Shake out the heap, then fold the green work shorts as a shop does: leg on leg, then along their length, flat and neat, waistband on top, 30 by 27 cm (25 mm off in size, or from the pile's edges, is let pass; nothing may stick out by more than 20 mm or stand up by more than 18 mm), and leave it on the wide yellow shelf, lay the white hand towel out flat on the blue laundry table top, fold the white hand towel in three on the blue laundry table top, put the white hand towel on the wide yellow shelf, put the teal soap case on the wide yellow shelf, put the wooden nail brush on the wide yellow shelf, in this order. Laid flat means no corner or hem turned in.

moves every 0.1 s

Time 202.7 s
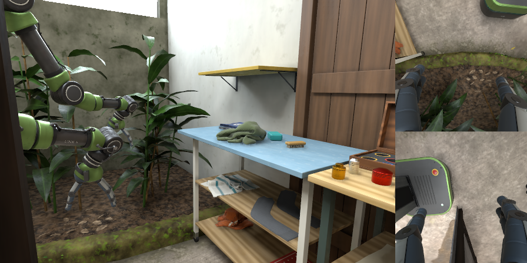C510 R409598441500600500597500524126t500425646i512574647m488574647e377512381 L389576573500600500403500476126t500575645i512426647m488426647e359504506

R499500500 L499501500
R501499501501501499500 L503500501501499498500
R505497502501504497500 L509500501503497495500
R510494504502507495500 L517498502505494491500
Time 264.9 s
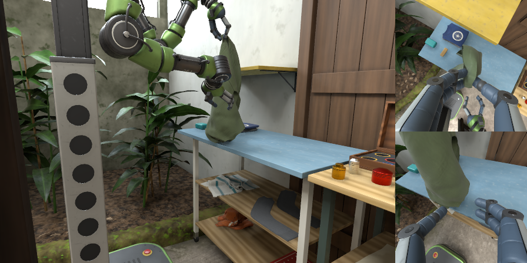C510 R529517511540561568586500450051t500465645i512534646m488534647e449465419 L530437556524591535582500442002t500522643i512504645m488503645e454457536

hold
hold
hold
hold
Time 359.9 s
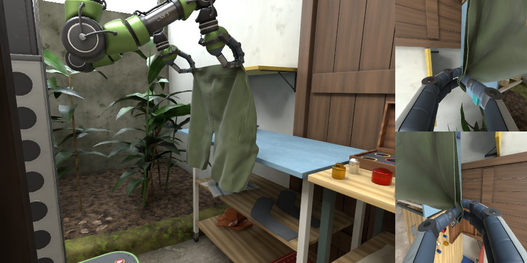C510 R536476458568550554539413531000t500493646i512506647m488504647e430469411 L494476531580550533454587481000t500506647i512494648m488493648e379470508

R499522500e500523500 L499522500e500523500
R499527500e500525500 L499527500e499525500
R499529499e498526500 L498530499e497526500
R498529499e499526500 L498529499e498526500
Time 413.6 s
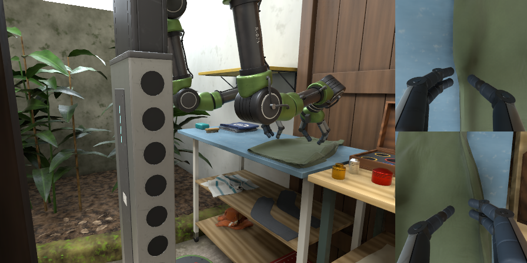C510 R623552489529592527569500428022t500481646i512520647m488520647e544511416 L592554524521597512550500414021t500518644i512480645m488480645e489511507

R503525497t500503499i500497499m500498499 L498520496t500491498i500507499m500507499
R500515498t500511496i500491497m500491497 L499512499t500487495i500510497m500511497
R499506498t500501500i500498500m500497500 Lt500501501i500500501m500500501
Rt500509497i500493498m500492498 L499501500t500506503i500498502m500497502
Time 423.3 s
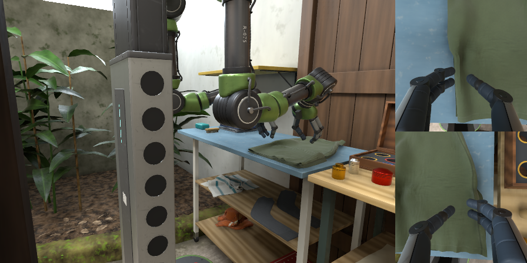C510 R609547475530593523561500420018t500482646i512517647m488517647e528512407 L581552513528595515547500412017t500517646i512482647m488483647e474512502

R496536501494498508500t500508497i500494498m500494498 L486529486495496510500t500488496i500509497m500509497
R499533499t500504500i500497500m500496500 L493526493t500497499i500503499m500503499
R500526497t500507498i500496499m500495499 L497520497t500491497i500509498m500508498
R500515497t500512495i500491497m500490497 L498512499t500503502i500500501m500500501
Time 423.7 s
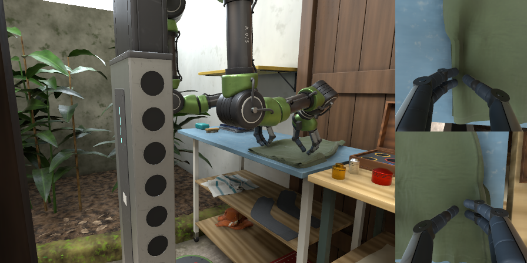C510 R608558474524595519562500421007t500488645i512513646m488512646e531512408 L578561510521597513550500413004t500510643i512488645m488489645e473512502

Rt500501500i500498500m500498500 Lt500498500i500501500m500501500
R499501499t500502499i500498499m500497499 Lt500493497i500505498m500505498
Rt500505498i500496499m500495498 Lt500503501i500499501m500499501
Rt500498501i500501501m500501501
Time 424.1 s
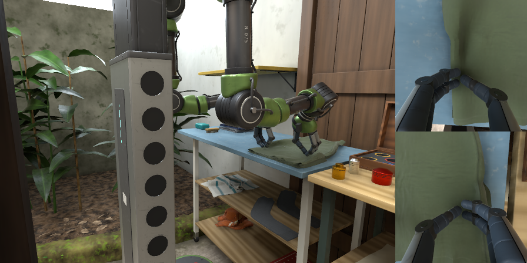C510 R608559474524595519562500421000t500494642i512508644m488506644e530512408 L578561510521597513550500413002t500509643i512490645m488490645e473512502

Rt500501500i500499500m500498500 Lt500507503m500496502
Rt500493503i500504502m500505502
hold
hold
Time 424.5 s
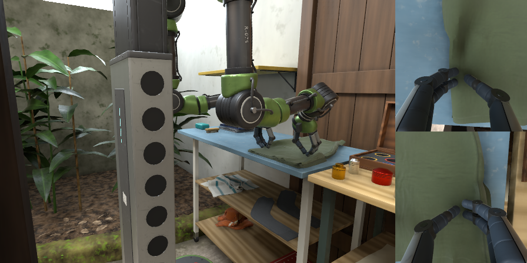C510 R608559474524595519562500421004t500489645i512510646m488510646e530512408 L578561510521597513550500413009t500514645i512487646m488487646e473512502

Rt500498501i500501501
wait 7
L500500500
L500501500
L500503500
L500503500
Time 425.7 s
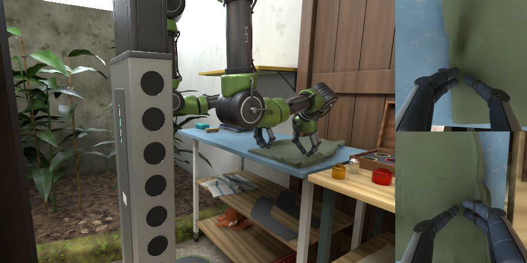C510 R608559474524595519562500421006t500488645i512511647m488511646e530512408 L578562510521597513550500413009t500514645i512487646m488488646e473512502

L500503500
L500503500
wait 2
R502502498
R504504496 L499503500m500498502
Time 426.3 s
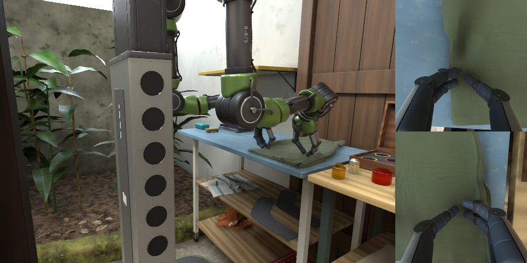C510 R608559474524595519562500421006t500488645i512511647m488511646e531512408 L579562510521597513550500413009t500514645i512487646m488488646e473512502

R507504492
R509503488
R511502485 Lt500501501m500497502
R511501483
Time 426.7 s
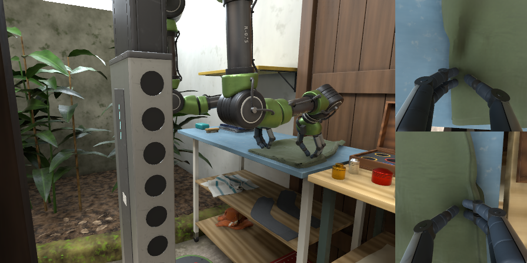C510 R612561470524595519562500421006t500488645i512511647m488511646e532512408 L579562510521597513550500413009t500514645i512487646m488488646e474512502

R511500483 Lm500496502
R510500484 L499502500499500500500
R509501486 Lm500496503
R507502490m500501501 Lm500496503
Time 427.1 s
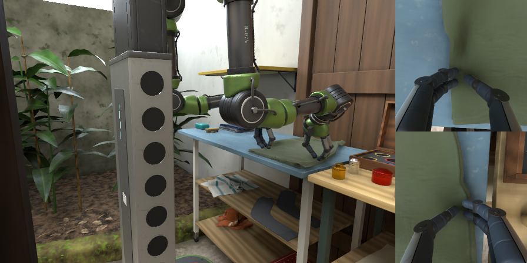C510 R615561465524595519562500421006t500488645i512511647m488510646e533512408 L579562510521597512550500413009t500514646i512487646m488488646e474512502

R504501494 Lm500495503
hold
hold
Lt500500499
Lm500494502
Lt500499499
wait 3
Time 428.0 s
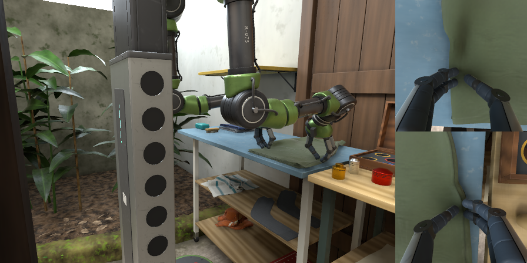C510 R617562463524595519562500421006t500488645i512511647m488511647e533512408 L579562510521597512550500413009t500514645i512487646m488488646e474512502

hold
R499500501 Lm500494502
R500501501
R500503501
R500503501 Lt500500501m500493503
R500503500
hold
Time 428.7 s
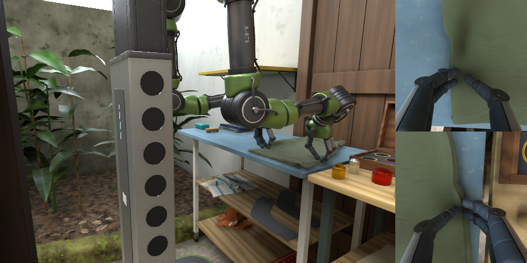C510 R617562463524595519562500421006t500488645i512511647m488510646e534512409 L579562510521597512550500413009t500514646i512487646m488487646e474512502

Rm500502501
R499502501 L499503500
hold
Lt500501499
Rm500503502
hold
L501498502
L504489506
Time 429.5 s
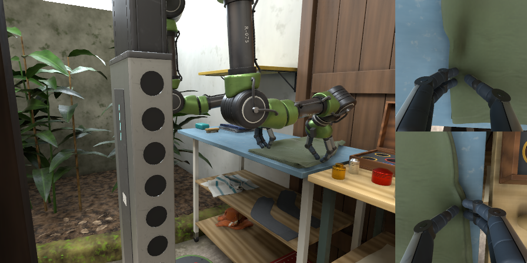C510 R617562463524595519562500421006t500488645i512511647m488511646e534512409 L579562510521597512550500413011t500515645i512487646m488486647e474512502

L511484513t500500501
L519486520m500499500
L524492526m500504498
Rm500503502 L527497529m500505498
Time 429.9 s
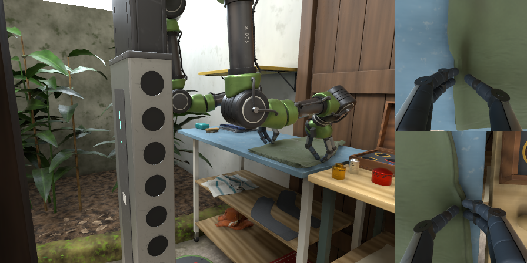C510 R617562464524595519562500421006t500488645i512511647m488510646e534512409 L586558518521597512550500413012t500515646i512487646m488484648e481512504

Rt500501501 L528498530501500500500
L528498529
L522502524
Rm500504502 L513510514
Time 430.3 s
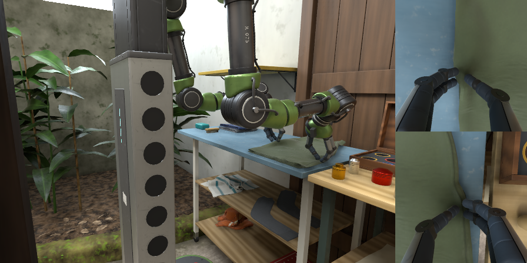C510 R617562464524595519562500421005t500489646i512511647m488510646e534512409 L595558527521597512550500413011t500515646i512487646m488486647e492510508

L504516505m500501500
Rt500500499 L500515501
Rt500499499 L499510500
hold
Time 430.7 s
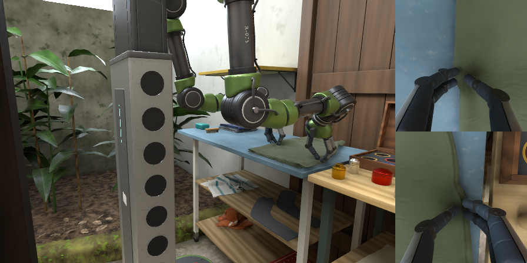C510 R617562464524595519562500421005t500488645i512511647m488511646e534512409 L596562528521597512550500413010t500514646i512488646m488487647e493510509

L503497502
R500503500 L508487507
L518482514501500499500
L527484522501500497500t500499499
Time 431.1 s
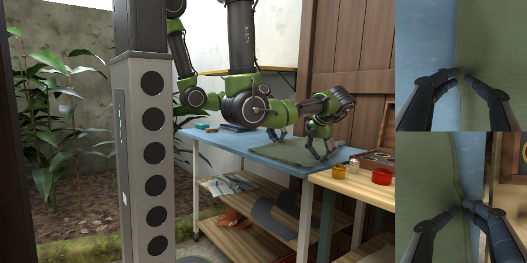C510 R617562464524595519562500421006t500488645i512511647m488510646e534512409 L599558531522597513550500413010t500515646i512487646m488487647e496509510

Rm500505503 L527495521502500497500
L518508514
L507515505
L501515501t500501501
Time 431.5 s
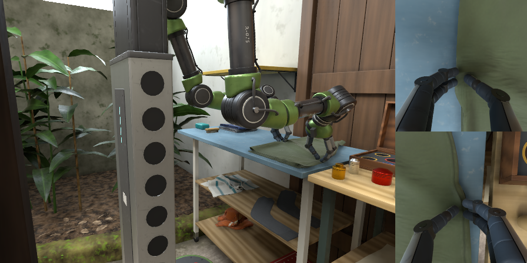C510 R617562464524595519562500421006t500488645i512511647m488510646e534512409 L606561536523596514550501413009t500514645i512487646m488487647e503507513

L499510500
hold
L503497502
R499503500m500506503 L509487505500500498500
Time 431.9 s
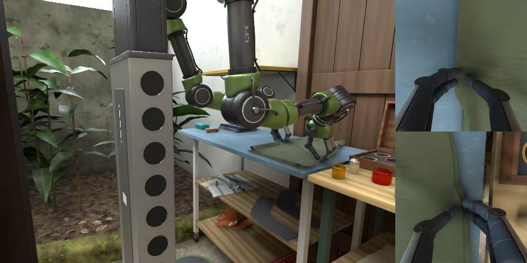C510 R617562464524595519562500421006t500488645i512511647m488510647e534512409 L606562536524596514550501413010t500515646i512487646m488487647e503507513

L519481512502500497500
Rm500506502 L529483518503500495500
L528495518503500495500t500499500
R499503499m500506502 L518508512t500499499
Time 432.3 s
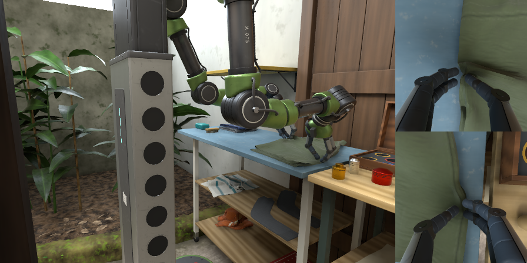C510 R617562464524595519562500421006t500488645i512511647m488510646e534512409 L615558541529594517550500413011t500516646i512487646m488487647e509504516

L507515506t500498499
Rm500507503 L501515502
L500510501
Lt500497499
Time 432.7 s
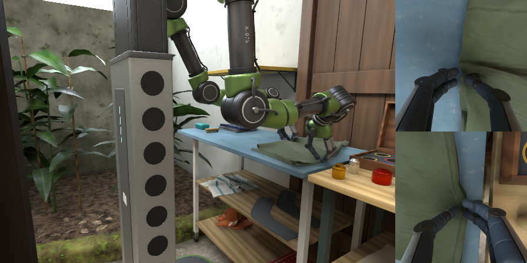C510 R617562464524595519562500421006t500488645i512511647m488510646e534512409 L616562542530594517550500413011t500516646i512487646m488487647e511503517

Rm500508503 L502497502501499499500
R499503499 L508487505501499498500
L518482511503500496500
R499504499 L529484518504500494500t500496499
